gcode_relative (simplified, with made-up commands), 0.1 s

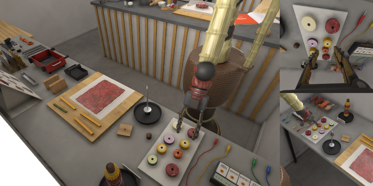R 603 259 104, 45 21 -87, -42 91 0, 58. Base. Camera 1024 493 759, -43 -59 -68, -78 62 -4

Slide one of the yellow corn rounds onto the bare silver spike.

G91 G1 X0.1 Y1.4 Z-5.2
